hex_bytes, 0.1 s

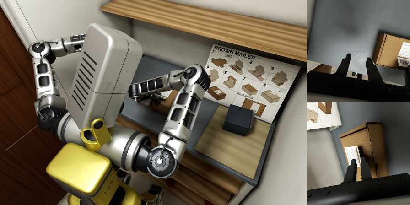R -17 729 728, 46 70 55, -35 71 -62, 12. L -206 642 859, 10 98 18, 87 0 -49, 40. Base. Camera 838, -4 73 68, 100 5 0

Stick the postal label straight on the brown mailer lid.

80979B79E7A386C8F3DD1800800800800800800A2E800800800
